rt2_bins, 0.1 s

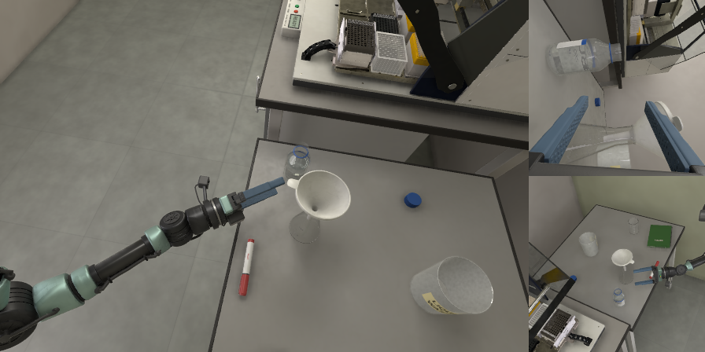R 534 104 122, 93 38 0, 8 -21 98, 80. Camera 456 -203 713, 8 50 -86, 100 -7 5

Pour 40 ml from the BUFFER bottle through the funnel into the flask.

0 128 134 124 153 138 128 0
